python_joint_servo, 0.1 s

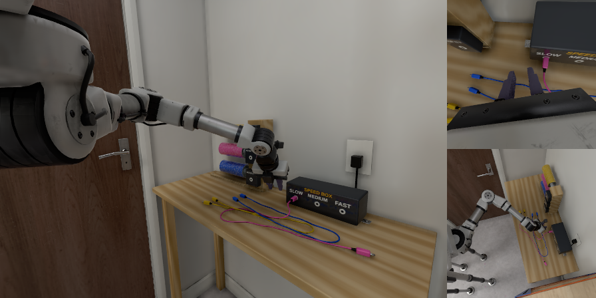R joints -44 98 109 106 126 61 -86, 849 -35 83, 58 7 -81, 15 -99 2, 26. Torso joints 687. Base. Camera 190 -326 345, 77 62 -16, 62 -78 -4
arm.servo_j([-0.769, 1.712, 1.900, 1.854, 2.193, 1.056, -1.505])
arm.gripper.move(0.026)
torso.move(0.687)
base.move(0.000, 0.000, 0.000)

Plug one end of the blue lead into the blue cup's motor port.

arm.servo_j([-0.748, 1.715, 1.890, 1.808, 2.160, 1.232, -1.717])
arm.gripper.move(0.035)
